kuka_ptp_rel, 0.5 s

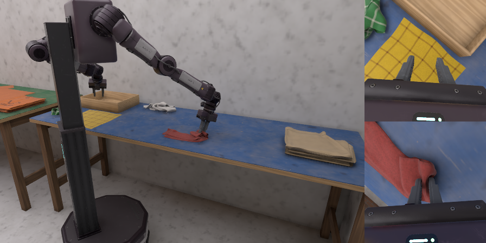R joints 47 5 -2 14 -24 -78 -65, 539 -244 31, -31 2 -95, 95 -8 -31, 13. L joints -66 -2 14 135 29 -58 37, 130 421 156, 8 46 -88, 94 -32 -8, 43. Torso joints 907. Base. Camera -232 -1310 576, 48 81 -35, 86 -51 0

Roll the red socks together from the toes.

R: PTP_REL {A1 -2.52, A2 0.34, A3 0.53, A4 4.63, A5 -3.89, A6 -2.01, A7 3.63}
R: GRIP(29.0)
L: PTP_REL {A1 0.08, A2 0.02, A3 -0.05, A4 -0.19, A5 0.02, A6 0.11, A7 0.02}
SET_torso({t1 1.0})
